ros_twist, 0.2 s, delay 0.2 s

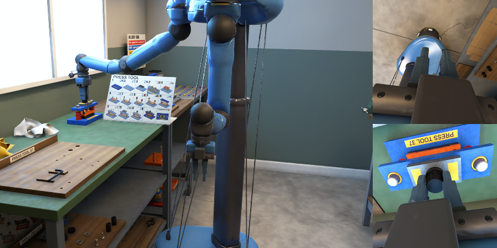R 492 -685 992, -2 1 -100, 60 80 0, 27. L 271 452 897, 0 0 -100, 87 -50 0, 21. Base. Camera 784 1491 1376, -39 -89 -24, -92 40 2

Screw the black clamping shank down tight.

right_twist: {linear: {x: 0.000, y: 0.000, z: 0.000}, angular: {x: 0.00, y: 0.00, z: 0.00}}
right_gripper: {position: 0.042}
left_twist: {linear: {x: 0.000, y: 0.000, z: 0.000}, angular: {x: 0.00, y: 0.00, z: 0.00}}
left_gripper: {position: 0.021}
cmd_vel: {linear: {x: 0.000, y: 0.000}, angular: {z: 0.00}}
